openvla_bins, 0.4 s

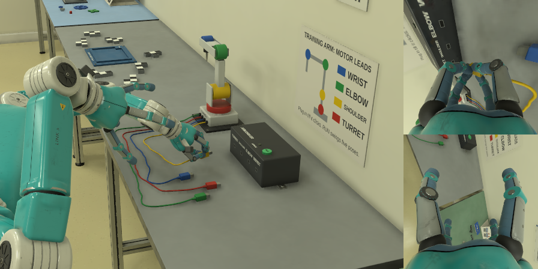R -115 -22 1120, 60 30 74, 77 3 -64, 126, tips 0 -73 123, 72 0 123, 0 72 123, -72 0 123. L 7 51 1770, 66 48 57, -24 86 -45, 3, tips 0 10 118, 4 0 115, 0 -6 116, -22 0 123. Base. Camera 848, 1 -91 -42

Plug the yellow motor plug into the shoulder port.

128 128 128 128 128 128 255 128 128 128 128 128 128 128 128 128 128 128 128 170 125 141 134 126 128 0 128 127 126 128 128 128 128 128 128 128 128 128 128 128 128
